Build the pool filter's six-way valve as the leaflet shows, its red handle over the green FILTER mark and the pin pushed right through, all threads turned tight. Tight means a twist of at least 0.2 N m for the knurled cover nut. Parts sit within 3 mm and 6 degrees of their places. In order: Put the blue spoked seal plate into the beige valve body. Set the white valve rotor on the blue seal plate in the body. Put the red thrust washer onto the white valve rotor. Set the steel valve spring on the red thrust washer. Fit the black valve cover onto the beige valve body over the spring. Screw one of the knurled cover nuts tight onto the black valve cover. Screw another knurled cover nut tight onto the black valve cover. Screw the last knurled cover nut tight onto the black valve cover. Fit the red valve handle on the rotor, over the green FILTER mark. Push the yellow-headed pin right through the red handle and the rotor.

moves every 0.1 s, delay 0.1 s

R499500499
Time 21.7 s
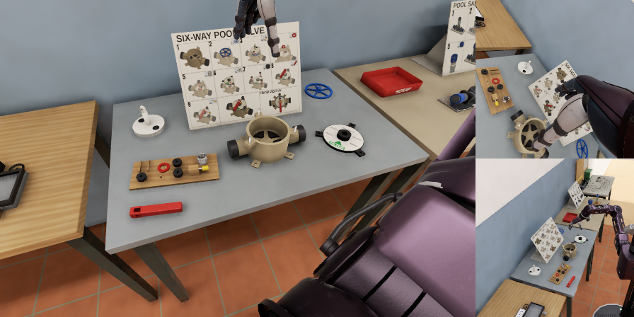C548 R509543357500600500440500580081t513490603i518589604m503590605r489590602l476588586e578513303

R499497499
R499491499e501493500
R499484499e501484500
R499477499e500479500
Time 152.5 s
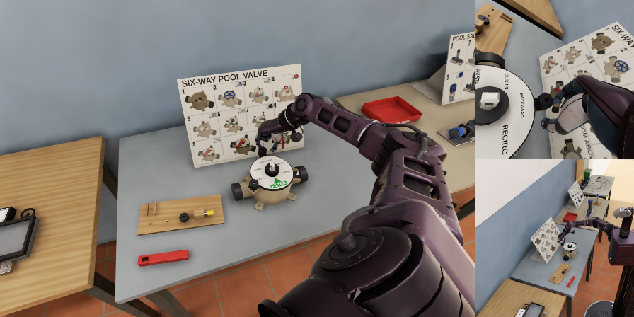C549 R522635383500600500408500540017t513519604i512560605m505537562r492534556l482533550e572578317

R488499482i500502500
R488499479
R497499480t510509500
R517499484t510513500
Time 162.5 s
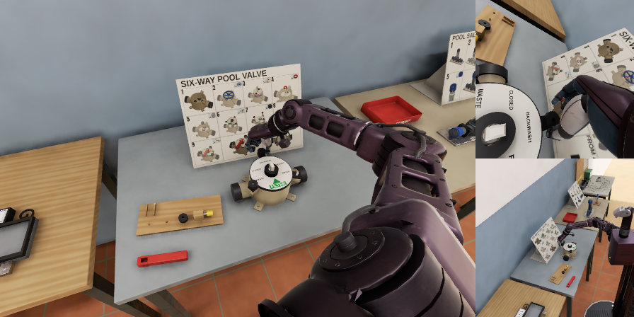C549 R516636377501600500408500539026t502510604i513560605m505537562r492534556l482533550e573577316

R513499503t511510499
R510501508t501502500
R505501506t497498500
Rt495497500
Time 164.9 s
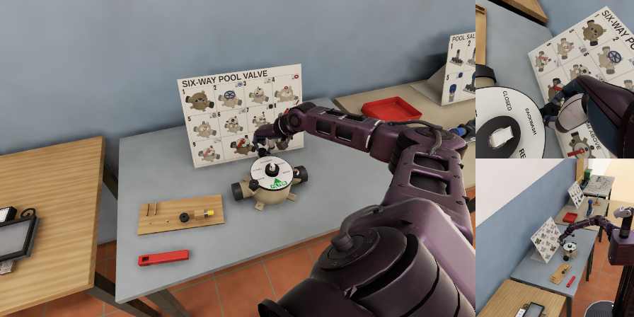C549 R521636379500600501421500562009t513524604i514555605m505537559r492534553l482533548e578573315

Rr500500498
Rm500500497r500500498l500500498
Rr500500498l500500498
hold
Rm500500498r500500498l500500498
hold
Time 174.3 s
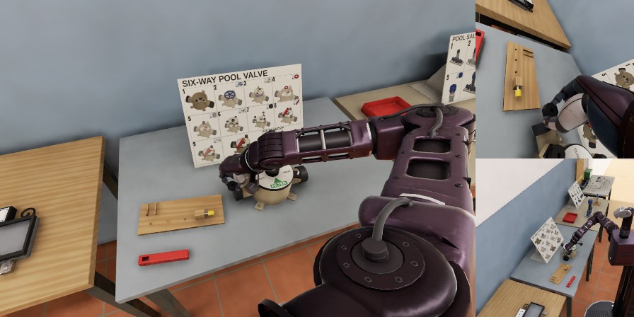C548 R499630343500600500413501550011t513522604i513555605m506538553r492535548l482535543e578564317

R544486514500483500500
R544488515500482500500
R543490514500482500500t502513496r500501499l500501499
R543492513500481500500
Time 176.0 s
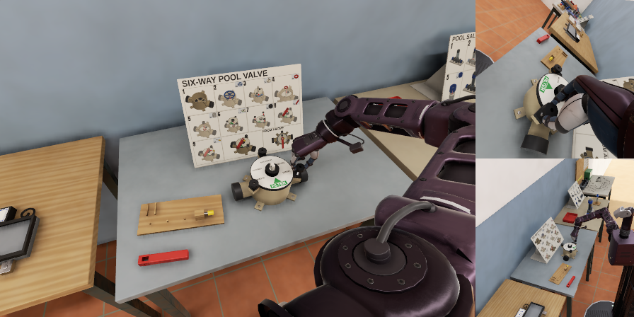C548 R546630358500600500401500487011t513523604i513555605m506538553r492536547l481536542e588555308

R498499500
R498499500
hold
hold
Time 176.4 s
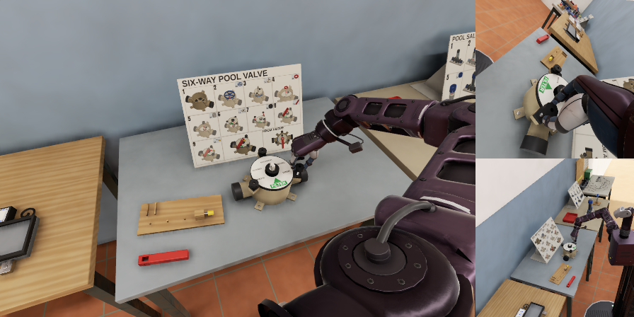C548 R545630358500600500401500487011t513523604i513555605m506538553r492536547l481536542e587555309

hold
R499501499
R499503500
R499504500
R499504499
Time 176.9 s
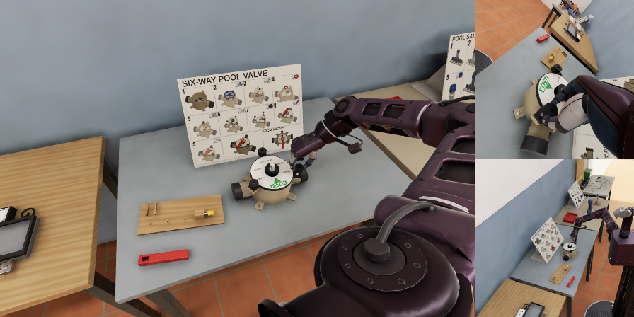C548 R545631358500600500401500487011t513523604i513555605m506538553r492536547l481536542e587556309

R499503499
R499503499
R499504499
R500504499
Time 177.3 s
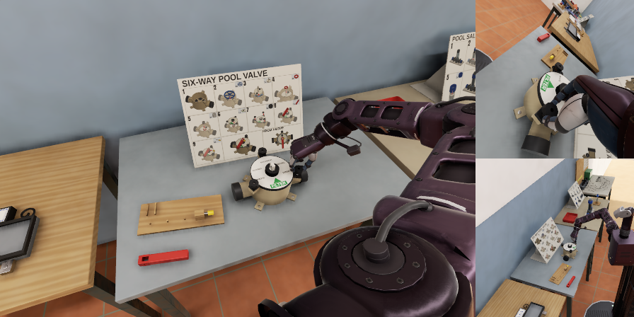C548 R545633358500600500401500487011t513523604i513555605m506538553r492536547l481536542e587556309

R500503499
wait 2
Rt501509498i501490497
R499499500t500503499i500497499
Rt500499500i500501500
Rt500497500i500503500
Rt500496500i500504500
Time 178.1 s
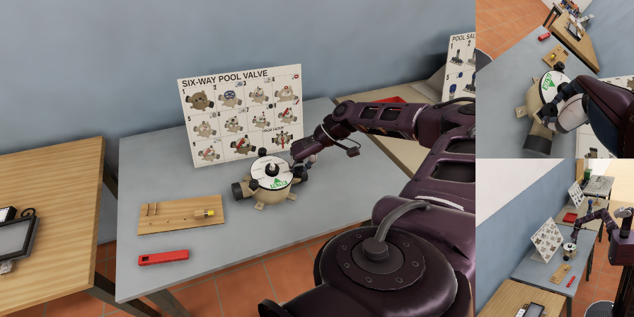C548 R546634358500600500401500487013t513522604i513556605m506538553r492536547l481536542e586557310

Rt500497500
R500499498t500499500i500503500m500499502r500500501l500500501
R506500492i500501500m500500505r500497503l501498503
R512501489m500500505r500498505l501497504
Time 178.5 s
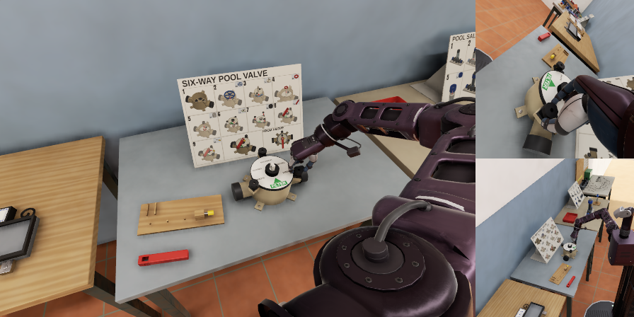C548 R546634357500600500401500487018t513518604i513560605m506537554r492536547l481536543e587557310

R509501499t500499500m500500505r500499503l500499503
R504501511m500499504r500500502l500500502
R501500520i500495499r500500502l500500501
R499500521i499492499l500500501
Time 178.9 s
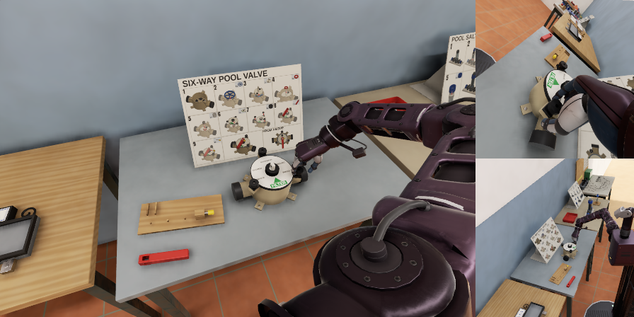C548 R549634359500600500401500487022t513518604i514568606m506537560r492534551l482534546e587557310

R485501510i499489499l500500501
R471500495i500491499r500500502l500500501
R478498485i500499500m500500501l500500501
R494498481i500502500l500500501
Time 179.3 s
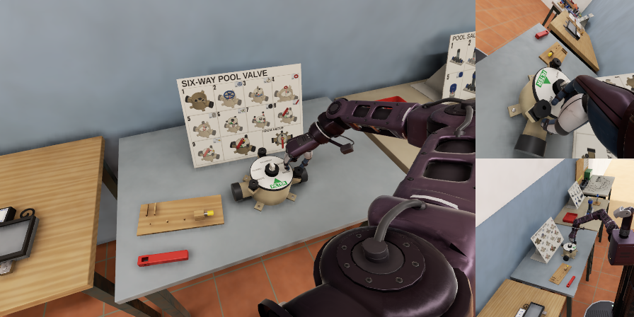C549 R543635361500600500401500487017t513518604i513559605m506536561r492534553l482534548e584559312

R499499478t503504500r500500501
R501499478t508507500l501499502
R514499488t510512500
R527499502t507513499l501500501
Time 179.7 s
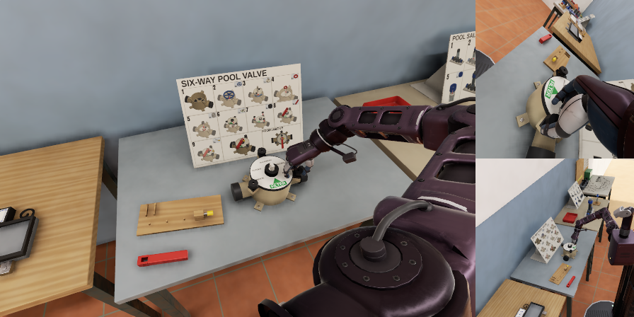C549 R543635353500600500401500487022t511514604i513560605m506536562r492533555l482533549e587556308

R520500513t501503500
R505501518t498499500
R499500522
R498501522i499492500
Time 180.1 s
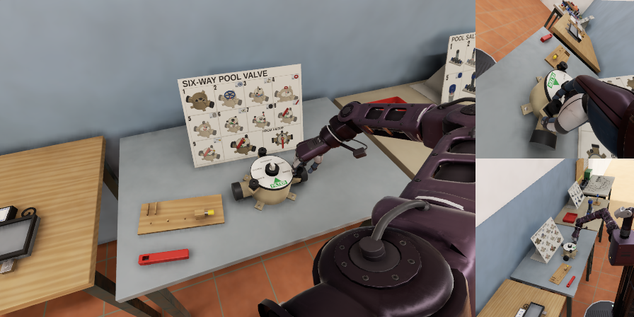C548 R549634359500600500401500487020t514520604i514569606m506536562r492533555l482533550e587557310

R484501510t499499500i499489499
R470500495i500490499
R478498485i500499500m500500501
R494498481r500500501
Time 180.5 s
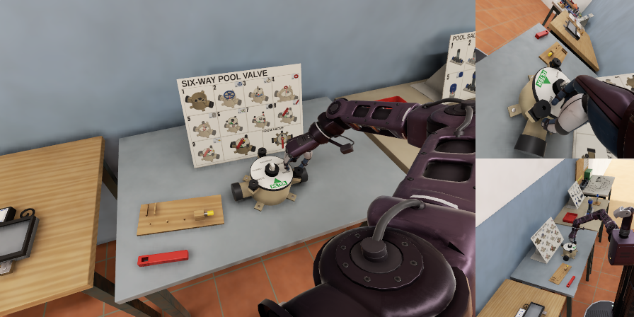C549 R542635360500600500401500487017t512517604i513558605m506536562r492533555l482533550e584559312

R500499478
R501499478t509506501i500501500
R514499488t512511501i500501500
R527499502t510513500
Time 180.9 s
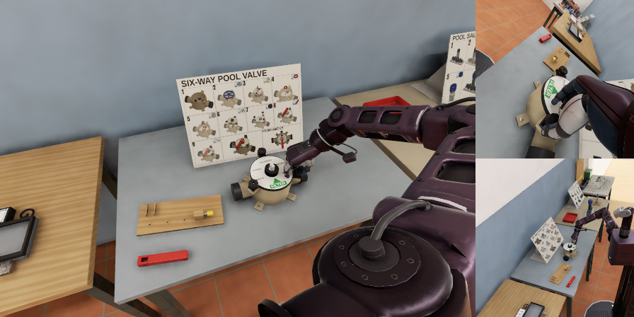C549 R543635353500600500401500487023t510512605i513560605m506536562r492533556l482533550e587556308

R520500513t502504499
R505501518t498499500
R499500522
R498501522i499492499
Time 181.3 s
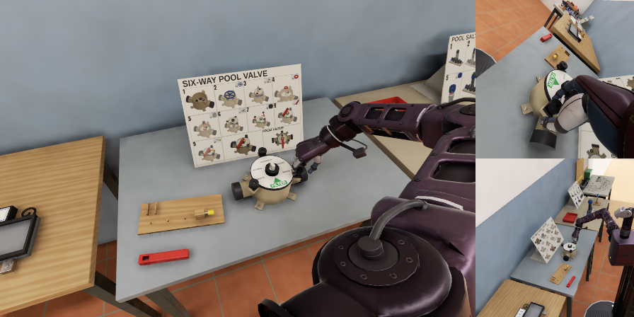C548 R549634359500600500401500487020t514519604i514569606m506536562r492533556l482533550e587557310

R484501510t499499500i499488499
R470500495
R478498484i500499500
R494498480i500502500
